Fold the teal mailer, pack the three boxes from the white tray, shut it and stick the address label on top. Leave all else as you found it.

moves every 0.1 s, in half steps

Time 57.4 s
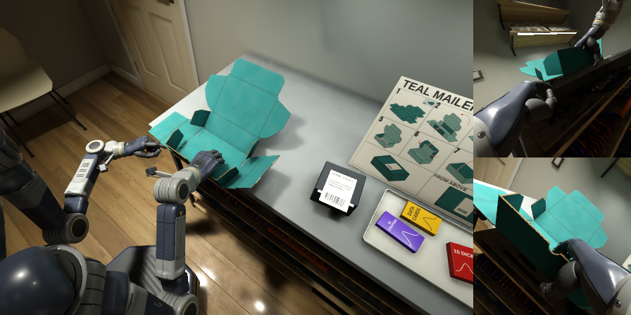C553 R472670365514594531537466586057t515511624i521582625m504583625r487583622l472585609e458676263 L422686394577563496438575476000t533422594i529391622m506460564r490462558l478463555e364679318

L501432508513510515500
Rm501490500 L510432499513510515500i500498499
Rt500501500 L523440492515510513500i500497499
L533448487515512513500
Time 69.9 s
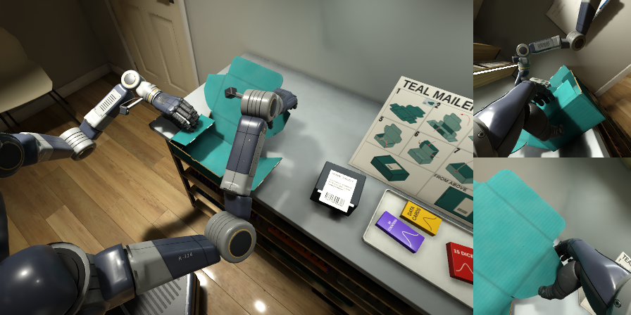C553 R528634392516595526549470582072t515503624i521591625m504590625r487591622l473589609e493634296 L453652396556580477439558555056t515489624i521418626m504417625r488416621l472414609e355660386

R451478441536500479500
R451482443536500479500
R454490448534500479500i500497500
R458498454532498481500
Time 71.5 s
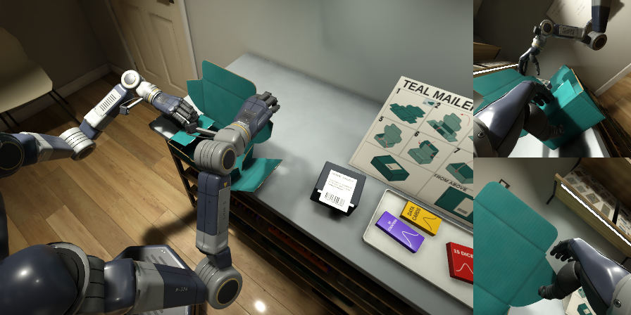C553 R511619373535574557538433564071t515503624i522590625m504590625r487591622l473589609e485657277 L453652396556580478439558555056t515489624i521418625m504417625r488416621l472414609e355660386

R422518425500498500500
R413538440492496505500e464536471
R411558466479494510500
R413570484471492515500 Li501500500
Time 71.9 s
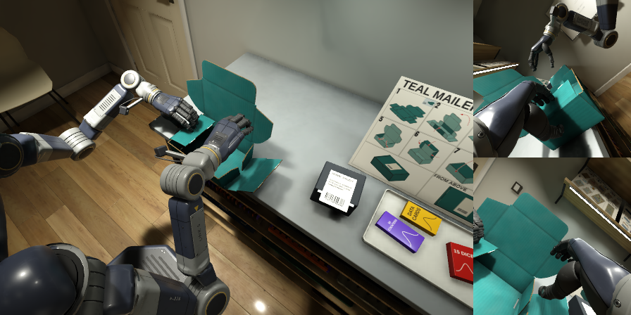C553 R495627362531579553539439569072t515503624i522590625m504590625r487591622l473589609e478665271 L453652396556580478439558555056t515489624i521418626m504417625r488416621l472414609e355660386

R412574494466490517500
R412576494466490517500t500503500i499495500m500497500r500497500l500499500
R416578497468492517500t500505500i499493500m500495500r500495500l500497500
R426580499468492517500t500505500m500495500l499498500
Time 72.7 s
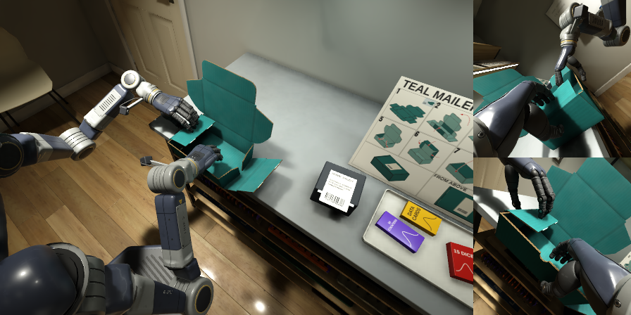C553 R471663363511597523540474588049t516516624i521578625m504583625r487583622l473584609e467672272 L453652396556580478439558555057t515489624i521417625m504417625r488416621l472414609e355660386

R509556513t500499500i500502500
R507544509496500502500t499494500
R505522507483500507500
R504508504469500513500
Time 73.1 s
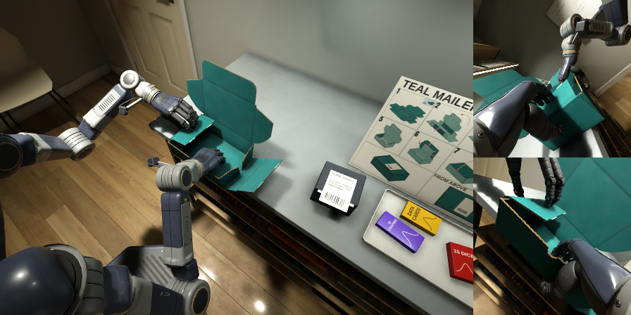C553 R472669365509598519540479589056t515512624i521582625m504583624r487583622l473585609e465673271 L453652396556580478439558555057t515489624i521417625m504417625r488416621l472414609e355660386

R507504509458500518500m500500501 Li500502501
R507504511456500520500m500500502
R503508506469500513500i500501501
Ri500503502 Li500502500
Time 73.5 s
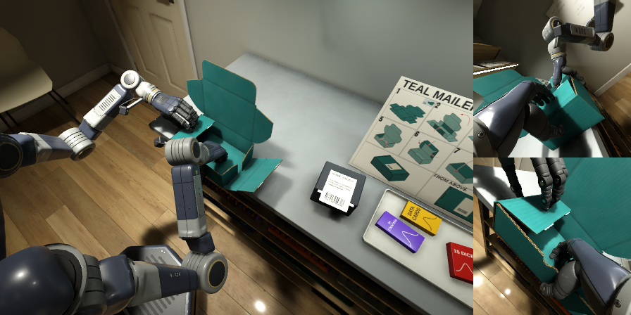C553 R473667366499600496540504591055t515510624i521579625m504580625r487583622l473585609e477663284 L453652396556580477439558555057t515489624i521417626m504417625r488416621l472414609e355660386

R500516496
Ri501505501m500504501
Rt500502501m500504501 L502502500502500502500t500499500i500501500r500501500l500501500
Ri501506501m500505501 L507506493509500511500i500502500m500501500e499484514
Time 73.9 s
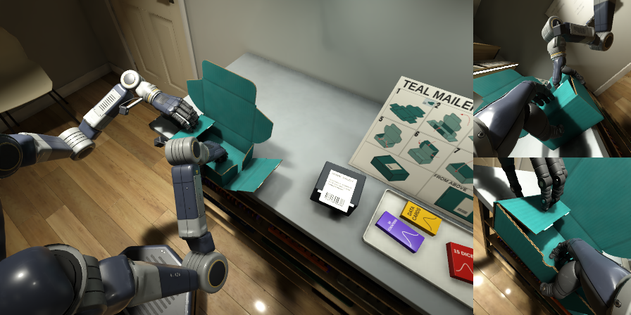C553 R473666366499600496540504591055t515510625i521579625m504580625r487583622l473585609e477662284 L453652396555581478438556555056t515489624i521417625m504417625r488417621l472415609e355660387

Rt500503500 L513510485520502520500i500503500r500502500l500502500
Rt500503500i500507500 L513510485522502524500t500495500l500501500
Rm500505501 L511510489520500524500t500498500i500501500m500502500r500502500l500502500
Ri500508500 L509512493520500522500t500495500i500503500r500505500l500505500
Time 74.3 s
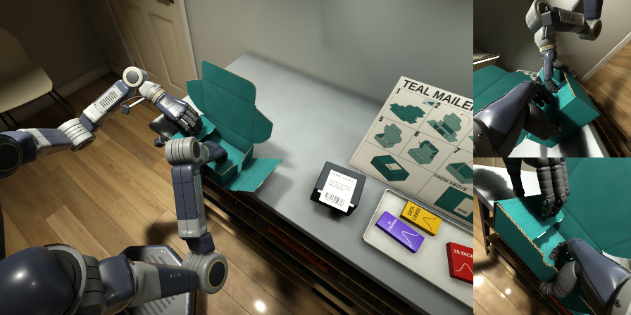C553 R473666366499600496540504591055t515511625i521580625m504582625r487583622l473585609e477662284 L455654394540591492431536563052t515486624i521419625m504419625r488419621l472417609e357654392

L507514495522500522500t500494500r500505500
Ri500508500 L507520495524500526500t500493500i500504500m500502500r500505500l500504500
Rt500503500i500509500m499505501 L506526497524500528500t501493500i500504500m500503500r500504500l500503500
L504530498518502528500i500504500r500503500l500503500
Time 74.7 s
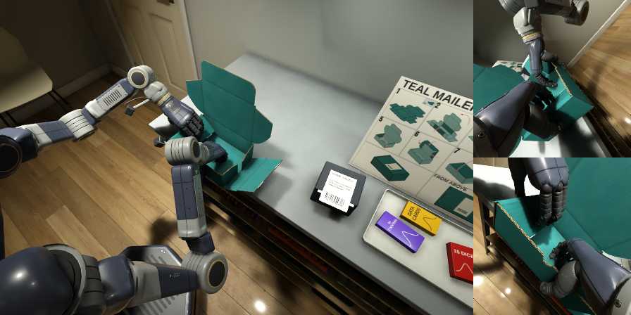C553 R473666366499600496540504591055t515511625i521581625m504582625r487583622l473585609e477662284 L455659394521597508427511567045t515482624i521422625m504421625r488425622l472423609e360647396

L502534500512502527500t501493499i500504500m500503500r500503500l500503500e523468518
R500518498494502503500i500509500 L502532504502500524500i500504500m500503500r500503500l500503500
L499528506494500520500t500493499i500505500m500503500r500503500l500503500
Ri500510501 L497518506491500509500t500492499i500506499m500503499r500503500
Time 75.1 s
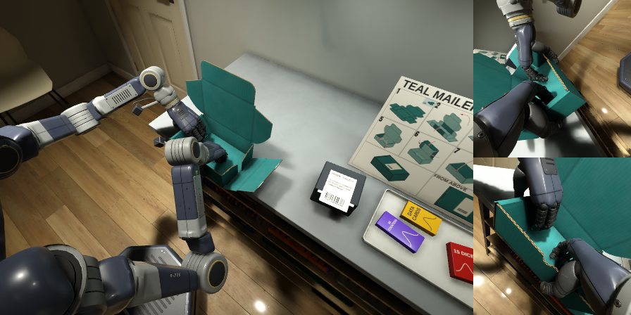C553 R473667366498600496541504591055t515512625i521581625m504583625r487583622l473585609e477662284 L454665395505600508427498568037t515478624i521426625m504425625r488428622l472426609e365642399

L497510506492500501500t500492499i500506499m500503499l500503500
Rm500504502 L495504506494500499500t500491498i500506499m500504499r500502500
R500516498494500501500t500501499i500511500m500504501 L496502504t500491498i500506499r500502500l501503500
R497492492504502496500t500500499m500504501 L498500504498500498500t501491498i500507499m500503500r500502500
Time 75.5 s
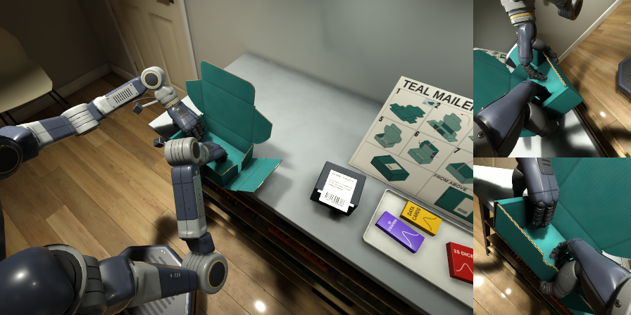C553 R473666366499600497541503591056t515513624i521584626m504584626r487583622l473585609e477663284 L453666396505600504426501568028t515472623i521429625m504429624r488431621l472429609e365643399

R491462485517502491500 L498498504t501491499i500508499m500503500r500502500l500502500
R489432485525502488500t500499500i500499499m500499500e507498491 L494496501498500498500t501491499i500508499m500503500r500502500l500502500
R489418485529500487500t500498500i500493499m500497499e512490495 L492496499t500491498i500509498m500503500r500503500l500502500
R491418489531500487500i500492500m500496499 L494496501500500498500t500489497i500511497m500505499r500503500l500503500
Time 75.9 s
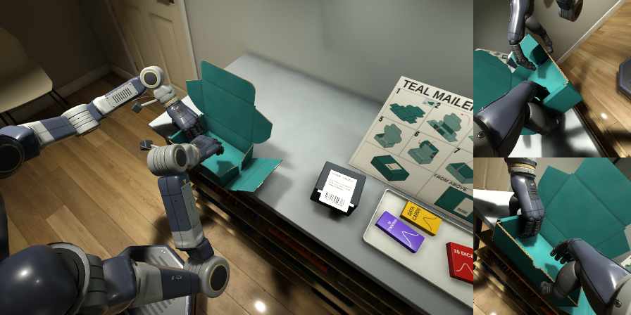C553 R472654364507599514541485590060t515512624i521588625m504585626r487583622l473585609e477663282 L453666396507600503426503568022t516469623i521431625m504431624r488433622l472431609e363644399

R488424495529500487500 L496498504500500498500t501487496i500512497m500505499r500503500l500503500
R469444515525504484500 L496498502t501486496i500512497m500505499r500503499
R445466535520508484500 L500500502t501485495i499512497r500503499l500502500
R428486548513510485500 L513498515500504500500t501484495i499512497m500505499r500503499
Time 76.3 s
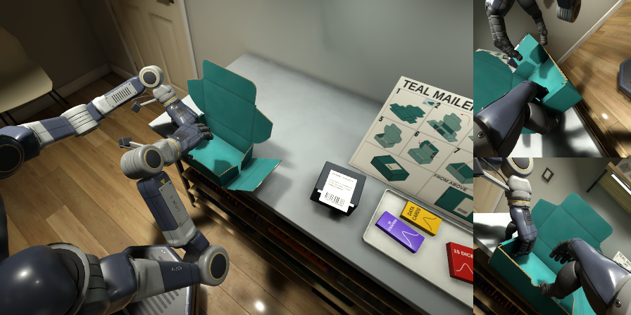C553 R464641369520592533541462583057t515511624i521583626m504583625r487583622l473585609e477661287 L452666398507600503427503568017t515466622i521435625m504435624r488436621l472435609e363644398

R421498555511512487500e480480569 L525498530500506500500t502483495i499513497m500505499l500502500
R419504557511512487500e472478572 L520500524t502483494i500513496
R421512553511512487500e464482567 L507500507500502498500t503482493i500514496m500506498r500503499l500502500
R443536537507508491500 Lt503482493i500514495m500506498l500502500
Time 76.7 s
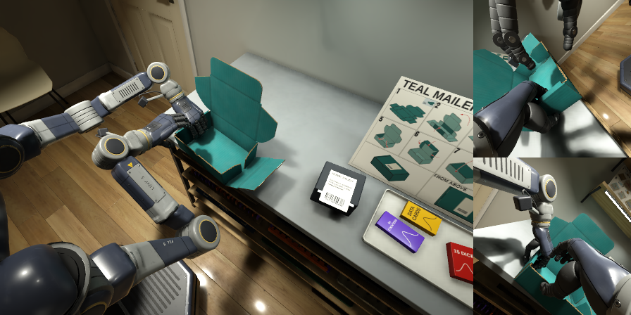C553 R447643382532587538544451575057t515511624i521583626m504583625r487583622l473585609e471657303 L456666402508600502429504570009t515462622i521439624m504438624r488438621l472437609e367641399

R470558517505504494500 L498498496500500500500t503482493m500506498r500503499
R490546503 Lt502483493i499513495m500506498r500501500l500502500
Li499514495l500502500
Lr500501500
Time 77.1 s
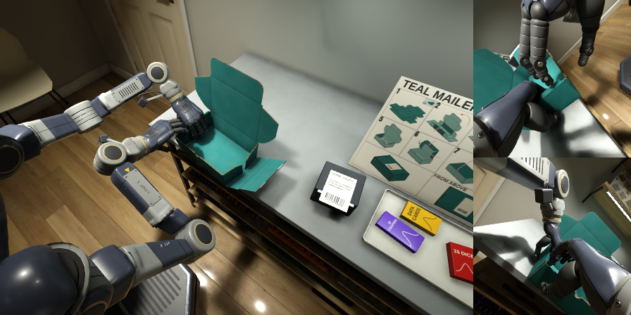C553 R445651383534586538544450574057t515511624i521583626m504583625r487583622l473585609e468660301 L456665402508600502429504570004t515459621i522441624m504440623r488439620l472439609e367641399

Lt502483493m501506498
L498498498l500501500
R500500498
L498498498
L498498498t502482493i498515495m500507498r500502500l501502500
hold
L498498498
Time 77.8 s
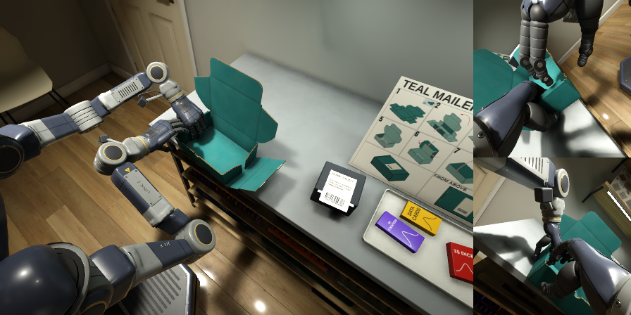C553 R445651383533586538544450574057t515511624i521583626m504583625r487583622l473585609e468660301 L456665402508600502429504570004t515460622i521441625m504441624r487440621l472441610e367641399

Lt503480492i499515494m500507497r501502499l500502499
hold
R498504498500502500500 Lt503478490i500517493m500508496r500502499
R496514500500508500500 Lr500501500
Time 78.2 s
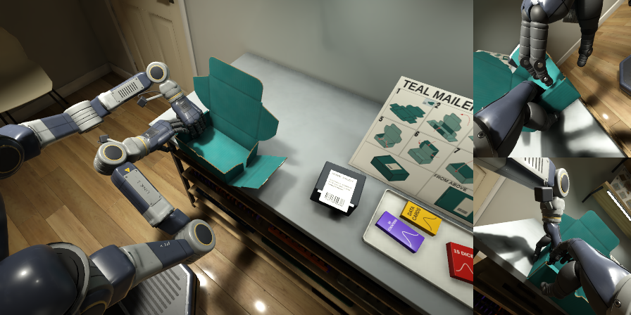C553 R445651383533586538544450574057t515511624i521583626m504583625r487583622l473585609e467661301 L456665402507600502429504570004t515460622i520441625m504441624r488441620l472442609e367641399

R496520500500510500500 Lt503480491i499516494m500507497
R496522500500506500500 L498500498
R498526498 L498500496
R500530498 L500500496t503477490i500518493m501509497r500502500
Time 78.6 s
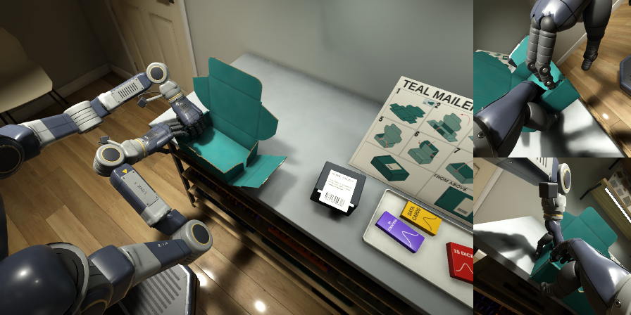C553 R444654384536586537548449571059t515511624i521587625m504583625r487583622l473585609e466662300 L455666402508600502429504570004t515460623i520441625m504441624r488441620l472442609e367641399

R502532498i501494500 Lt502487495i500510496m501505498r500501500
Ri501491501 L500500498t501499500i500501500m500500499r500499500
Ri501488501 Lt500501500i499498500m500498500r500498500l500498500
Ri501486501 Lt500502500i500497500m499497500r500497500l500497500
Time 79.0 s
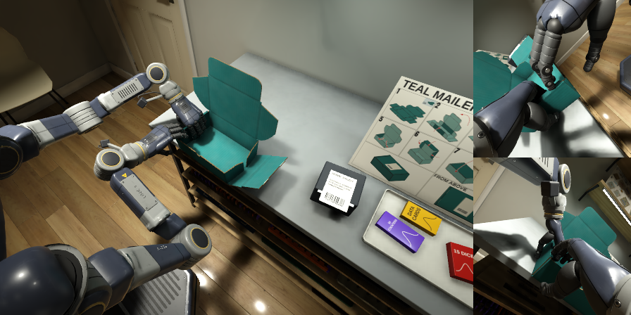C553 R444655383536584540547446570061t515511624i520591624m504583625r487583622l473585609e465663299 L455666402508600502429504570007t515462623i520440626m504440624r488441621l472442609e367641399

Ri501484501 Lt501503500i500497500m500496500r500496500l500496500
Ri501483501 Lr500498500l500497500
Ri501481501 Li500499500m500499500
Ri501480500 Lt500503500l500496500
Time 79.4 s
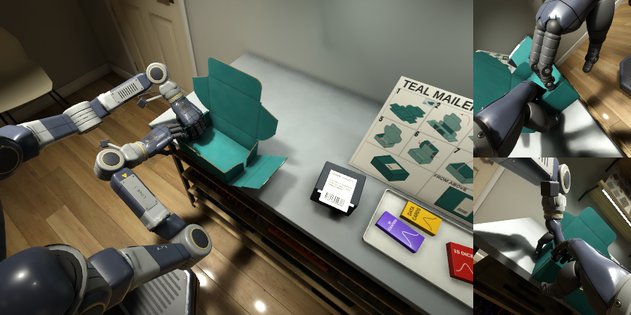C553 R444655383537584540547446570061t515511624i521591625m504583625r487583622l473585609e465663299 L455666401508600502429504570013t515465623i520437626m504437624r488438621l472438609e367641399

Ri501479500 Lt500504501m500500501r500499501l500496500
Ri501477500 Lt500504501i501499500
Ri500476499 Lt500503501r500498501
Ri500475499 Lm500499500
Ri500475498
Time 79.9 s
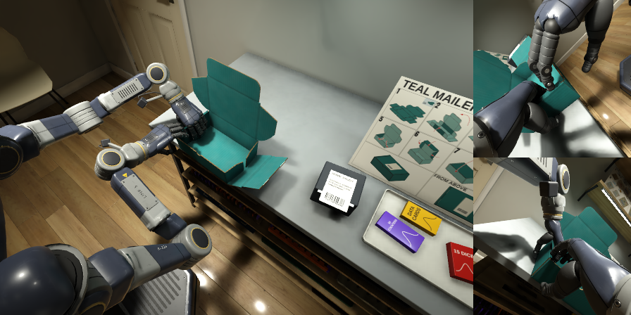C553 R444655384537584540547446570060t515511624i521589625m504583625r487583622l473585609e465663299 L455666402508600502429504570018t515469624i521436625m504437625r488436622l472434609e367641399

Ri500474498 Lt500501500
Ri500473498
Ri499472497
Ri499471497
Ri499471496
Ri500470496
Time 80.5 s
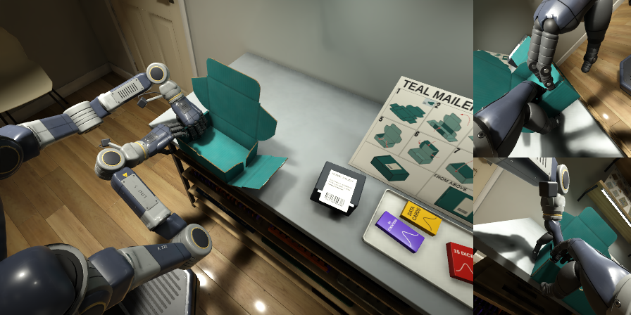C553 R444655384537584540547446569059t515511624i521587625m504583625r487583622l473585609e466663299 L455666402508600502429504570019t515470624i521436625m504436625r488436622l472434609e367641399

Ri500469496 L502500500
hold
Ri500468495
hold
Ri499467495
Ri499467494
R498524498 Lt500504500i500496500m500497500r500497500l500496500
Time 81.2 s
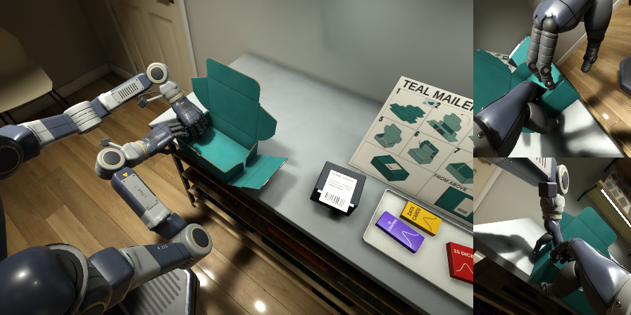C553 R444655384537584541547446569059t515511624i521586625m504583625r487583622l473585609e466663299 L456666402508600502429504570019t515470624i521436625m504436625r488436622l472434609e367641399

R498492496e504482518 Lt500512500i500488500m500488500r500489500l500488500
R503454492i499468494e511466537 Lt500518500i500482500m500484500r500486500l499482501
R524434480488490501500 Lm500485500r500488500l500486500
R551426464486478499500i500508503 L498494496r500491500
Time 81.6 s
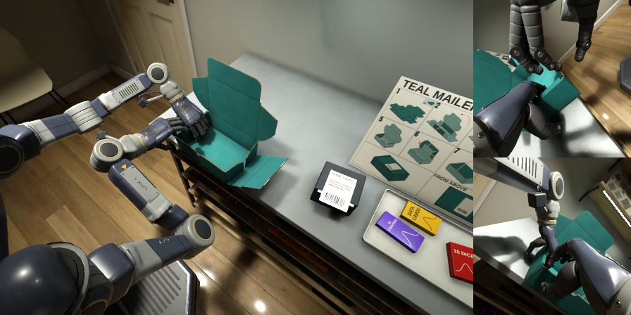C553 R447646382535586537546450574043t515511624i521554620m504583625r487583622l473585609e468658303 L456666402508600502429504570050t515486624i521420626m504421625r488422622l472417610e367641399

R575434446484466497500i500524506 L501462494
R592446438482460494500i500525505e571488426 L503430494
R598454434483458492500i500516501e568486416 L505412494
R598462432483456492500i500507500e556486413 L505412492500498500500
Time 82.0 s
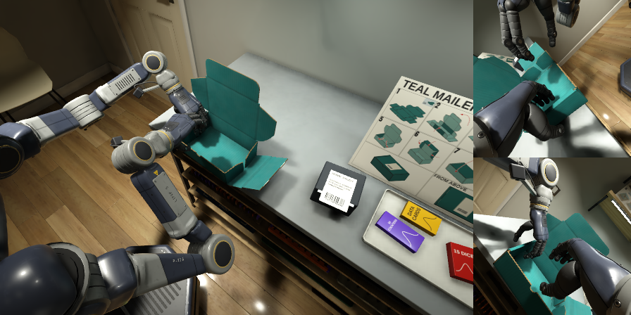C553 R465634370529589534521459589056t515511624i521580626m504583625r487583622l473585609e482655290 L456653401508600502429504570056t515489624i521418625m504417625r488417622l472415609e369635402

R597474428486458495500 L505434484498482498500
R599486426492462499500 L506462472496462496500
R597502424496464502500 L505482464496448496500e470518499
R595516422500466504500 L505494460497440494500
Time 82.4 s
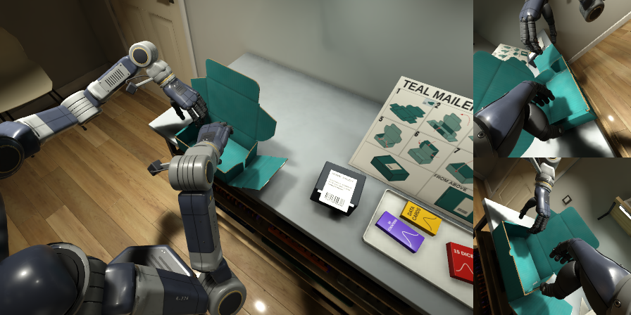C553 R485631356522591535496465594057t515510624i521582626m504583625r487583622l473585609e487656269 L458644397509600503417506555056t515489624i521418625m504417625r488417622l472415609e367633403

R595526422501470506500 L506498458497438494500
R595530424501470506500 L506500456495438493500
R595530424500470504500 L508500459495436492500
R593528424500470504500 L508500459495436492500
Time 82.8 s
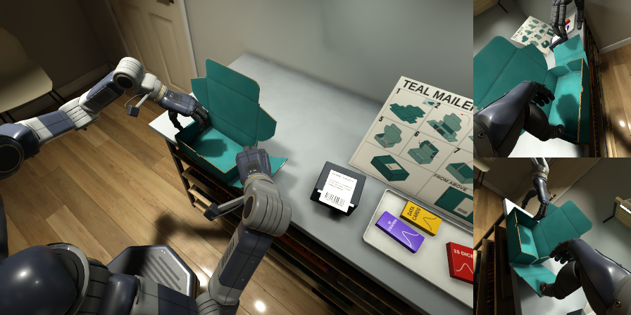C553 R508637337508591540473464589057t515510624i521582626m504583625r487583622l473585609e485659257 L460643388513599505401512505056t515489624i521418625m504417625r488417622l472415609e364638401

R593528424502470504500 L506500458495438493500
R593530426502468504500 L505502460495438493500
R580538453507464507500 L507512464497444494500e545498490
R562546483515462509500 L507524468496450496500e543502488
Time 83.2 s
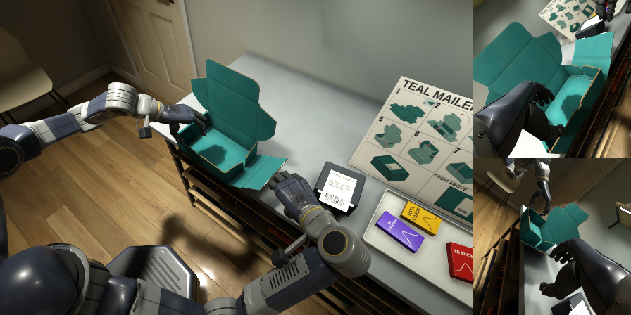C553 R526643324496591542457460581057t515510624i521582626m504583625r487583622l473585609e491652255 L461644380515599508408517465056t515489624i521418625m504417625r488417622l472415609e372639399

R537548515519462510500 L506544482498468498500e522518484
R517546536521464510500 L504566496e491536483
R504542543521468510500 L502576504m500501500e473542484
R500524526513482507500 L502574504e471540483
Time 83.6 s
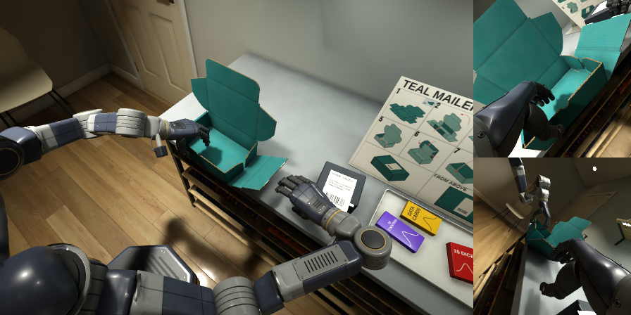C553 R532654329472580553439443555057t515510624i521582626m504583625r487583622l473585609e497644264 L463658377514599509416517448056t515489624i521418625m504417625r488417622l472415609e372646395

L502568504e473534484
L500556502e477528486
R496500498 L498540500e485520489
L498520500e493510493
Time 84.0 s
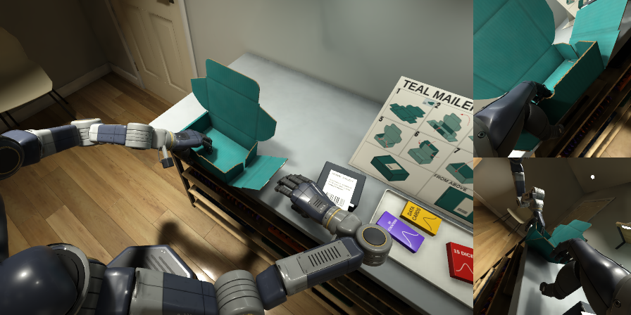C553 R532655330470579554439441553057t515510624i521582626m504583625r487583622l473585609e497643265 L464669378516598510416519448056t515489624i521418625m503418624r488417622l472415609e368651392

Lm501499501e496506498
Li500501500
L498516500
R497498508 L498516500
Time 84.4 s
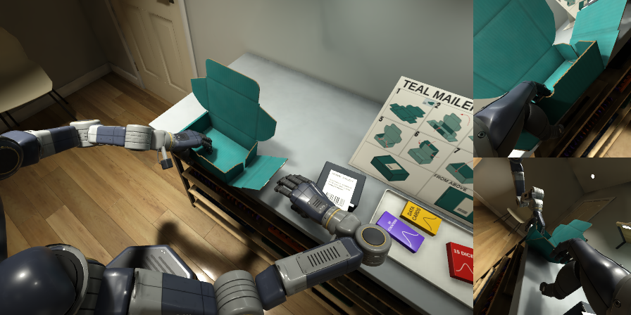C553 R532655330470579553439441553057t515510624i521582626m504583625r487583622l473585609e497643265 L464669378517598511417520448056t515489624i521417625m504418624r488417622l472415609e367652392

R487498533 Lm501499502
R475494556500498500500
R463480557500494500500
R458466548500492500500
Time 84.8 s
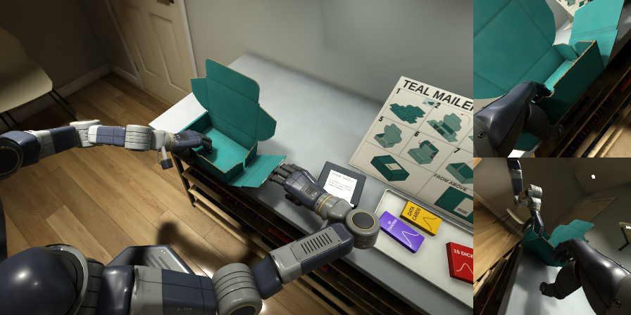C553 R529653338469579553438441552057t515510624i521582626m504582625r487583622l473585609e497644270 L464669378517598511417520448056t515489624i521418625m504418624r488417622l472415609e367652392

R452468548498492500500r500501500e496504518
R447474552496492498500m501501501 Lm501499502
R443484553 Li499501500
R443480549 L498516500495500506500m501498503
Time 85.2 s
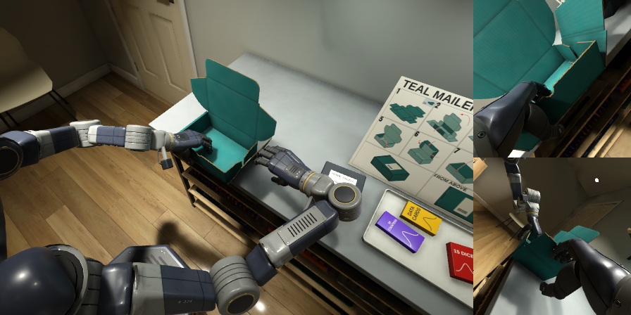C553 R517646349467579551435441549057t515510624i521582626m504583626r487584622l473585609e495646274 L464669378517598511417520448056t515489624i521418625m504418624r488417622l472415609e367652392

R448482542m500499500
R452488538
R457492536498500500500
R459498533498500498500 Li501499500m500497503
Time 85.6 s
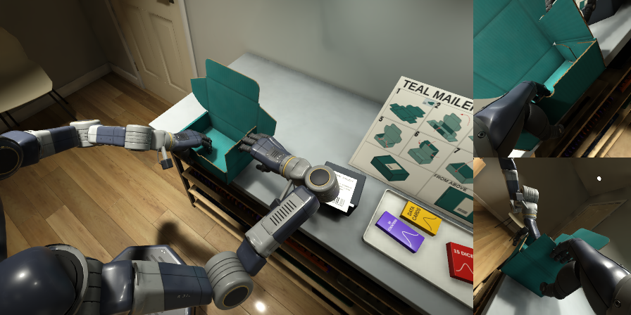C553 R507643358467580550435442549057t515510624i521582626m504582626r487584622l473585609e492649277 L464669378517598511417520448055t515489624i520418625m505418625r488417622l472415609e367652392

R461510531m500501500e490512505
R465522529i500503500
R470534525i501505500
R474540522498500498500t500501501i501504500m500499500r500499500l500499500 Lm500496503
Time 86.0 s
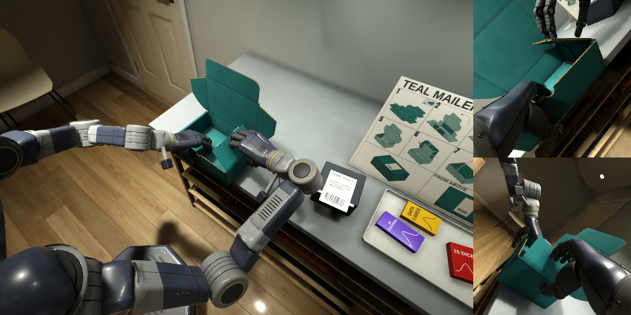C553 R499647364468580550435443549056t515510624i521580625m504583626r487584622l473585609e489653278 L464669378517598511417520448056t515489624i521418625m504419625r488417622l472415609e367652392

R479538514489500487500i501504500
R481530508482500476500t500502500i501500500r500498500
R485520507480500474500i500499500
R492512505482500474500t500502500i500496500m500498500r500498500l500498500
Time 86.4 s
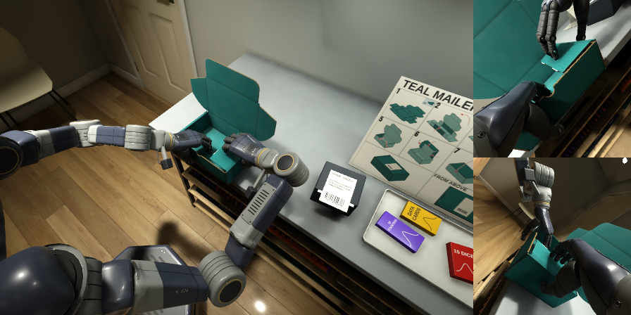C553 R496654366480589541428458555055t515512624i521583625m504582626r487582622l473584609e488653279 L464669378517598511417520448056t515489624i521418625m504418625r488417622l472415609e367652392

R493510505482500474500t500507500m500497500r500495500l500495500 Lm499495502
R495514506480500474500i500497500r500495500
R496520504478500474500t500507499i500496500m500497499r500494500l500495500
R496524504478500474500t500506499i500495500m500497499r500496500l500496500
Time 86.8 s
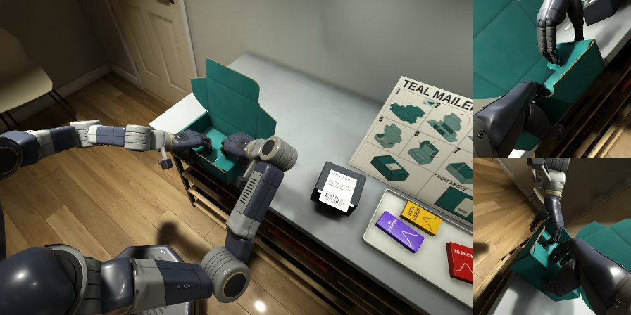C553 R496656366495595530422478559048t515516624i521580625m504579626r487577622l472579609e490649280 L464669378517598511417520448056t515489624i521418625m504418625r488417622l472415609e367652392

R498530502476498478500m500497500r500497500l500496500
R502534502473498486500t501505500i500496500m500497500r500497500
R504534500476500496500t501505500i500497500r500497500l500498500e509480515
R506528499484500505500t500505500i500496500m500498500l500498500 Lm500496502
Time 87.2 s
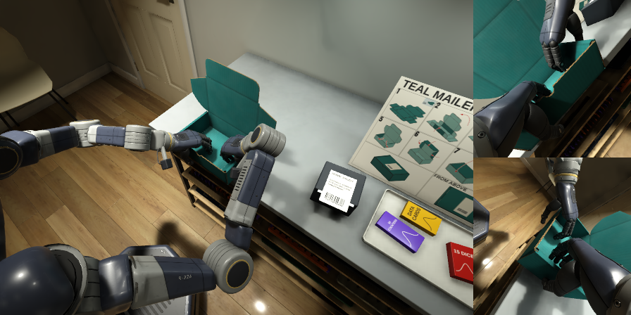C553 R496663366509599512420500560041t515520624i521576625m504575625r488573622l472575609e492645284 L464669378517598511417520448056t515489624i521418625m504418625r488417622l472415609e367652392

R506516499491500507500t500506500i500495500m500497500r500497500l500497500
R506506497497500506500m500497500l500497500
R506502497500500504500t500506499i500494499m500496500r500497500l500497500 Lm500495503
R506500497t500508499i500493499m500495500r500497500l500497500 L498510500495498506500l500499500
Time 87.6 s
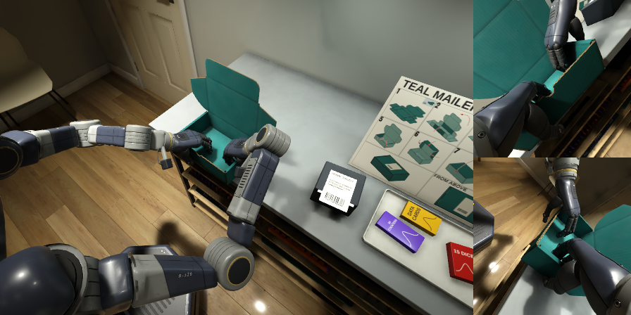C553 R497666365504600506420499560032t516526624i521573625m504572625r488570622l472571609e493644285 L464669378517598511417520448056t515489624i521418625m504418625r488417622l472415609e367652392

R506498497502500502500t500508498i500492498m500495499r500497500l500497500 L498484498495492506500m500494503
R506498497t500508498i500492499m500495499r500497500l500497500 L498454498498490502500
R503498494502500502500t500509498i500492499m500495499r500497500l500497500 L498422496503494494500m500500499e529466517
R501496492t501511498r500497499 L495406492509498487500m500504498e524460520
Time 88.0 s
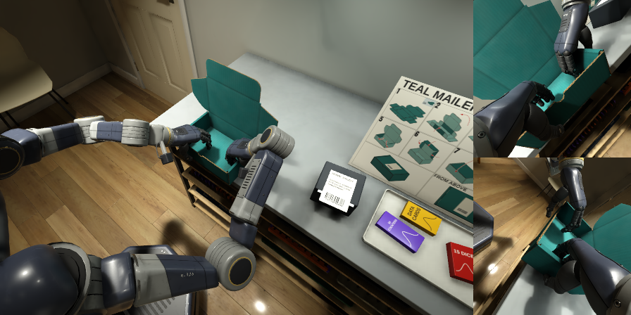C553 R499666364502600507420498560026t515528623i521569625m504569625r487567622l472568609e493645284 L464660378517598512420521444059t515489624i521418625m504413628r488417622l472414609e372648394

R501496494502500500500t501513497i499492498m500495499r500497499l500498500 L497402490514500483500m500504498e525462516
R502498496t501515496i499491498m500494499r500497499l500498500 L509412487514498483500m500503499e533466511
Rt501515495i499489497m500494498 L540444475513494485500e561466495
R504500502500500502500t501516495m500493498l500498500 L569476464515490489500e582470479
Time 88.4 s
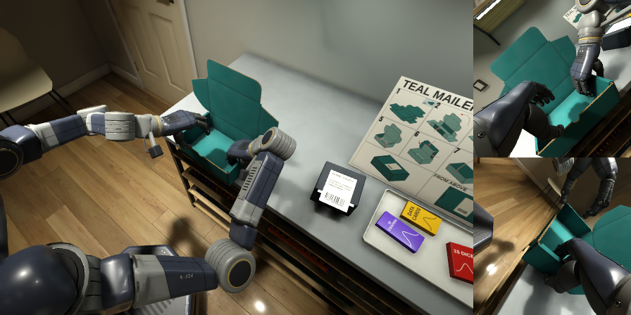C553 R499665364502600507420497560023t515529624i521568625m504567625r487565622l472565609e493645283 L468642375529593522425536445057t515489624i521418625m504417626r488417622l472414609e381640396

R515498515t501518495i500489497 L582494457515488493500e592472464
R525498530t502519494i500488497 L584500455515488493500e586476457
R529498537t502520494m500493498r500497499 L584506455515488491500e581480449
R529498539t502521493i499487496m500492497 L576514460515490491500e567486448
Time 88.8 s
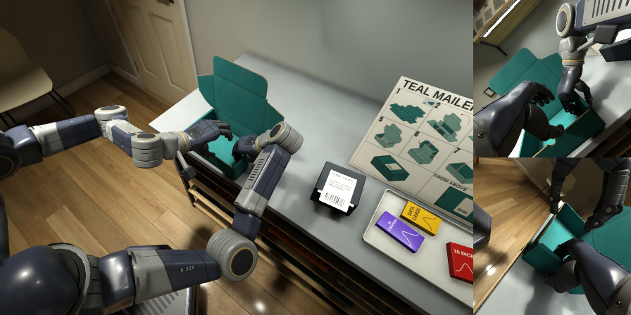C553 R504665369501600507420496560022t515530624i521567625m504567625r487565621l472564609e494639289 L487642366531589535432546443056t515489624i521418625m504417626r488417622l472414609e400634386

R529498537t502522492i499486496l500499500 L548540474508494495500e533506463
R525498534t502523492i499485496m500491497 L521558488e504524482
R512498521t502523492i500485496 L504540496500500498500e495520493
Rt502523492i500485496r501498500 L496514500
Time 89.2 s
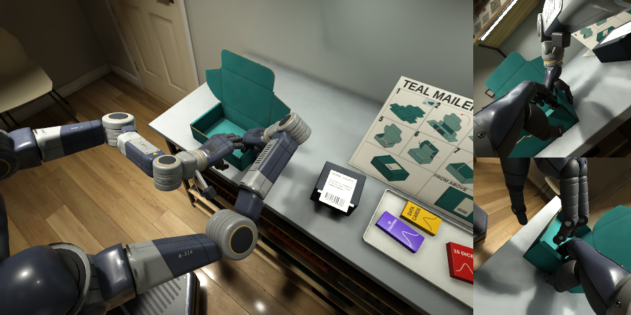C553 R510666376500600507420496560015t515534623i520564625m504564624r487563621l472563609e494632297 L494650363531587539435549443056t515489624i521417625m504417626r488417622l472414609e405636380

Rt503523491i500485495m500492497r501497500l500498500 L496500500
Ri499485495m500492497r500498500
Ri499485495m501492497r500498500l500498500
Rt502515494r500498500l501498500
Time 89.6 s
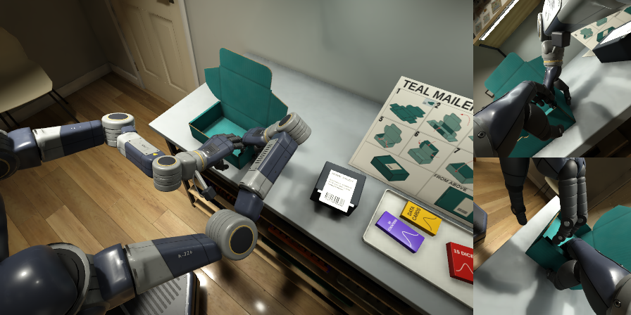C553 R510665376501600507420496560004t516541621i520560624m504560623r488560621l472561609e494632297 L494650362532586539435550443056t515489624i521417625m504417626r488417622l472414609e404636381

Ri500486495
R496496498m500493498r500498499 L496500502
Rt502517493i500486495m500493498r500498499l500499500
L496498500
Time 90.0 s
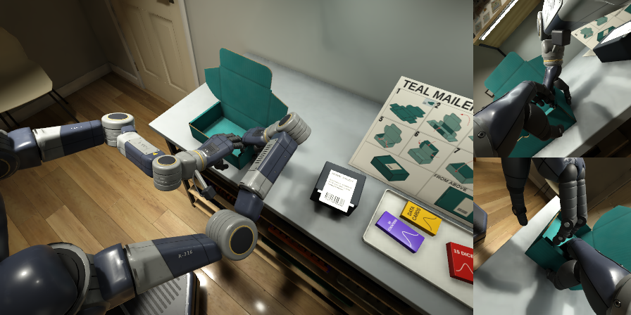C553 R510665376501600507420496560004t516540622i522559624m504559624r488559620l473559609e494632296 L494651363532586539435550443056t515489624i521417625m504417626r488417622l472414609e404637381

hold
Rt501518492i499485494m500492497r500499500l500498500
L496506502
L495516508500504500500
R496500500 L495522508
